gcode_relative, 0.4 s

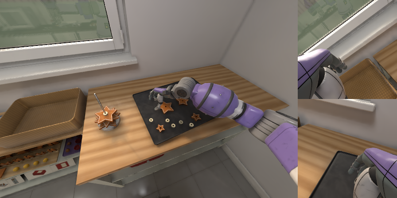R 511 -80 70, -10 40 -91, 97 25 0, 46, tips 15 5 121, 15 88 122, 7 44 74, -10 40 66. L 441 447 345, 0 -1 -100, -99 -17 0, 96, tips 15 12 123, 21 -106 124, 4 -106 125, -13 -107 122. Base. Camera 142 -10 508, 68 -9 -73, -13 -99 0

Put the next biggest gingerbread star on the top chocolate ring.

T1 G91 G1 X-3.4 Y-86.7 Z-14.1 A0.0 B-0.1 C-13.5 S45.3
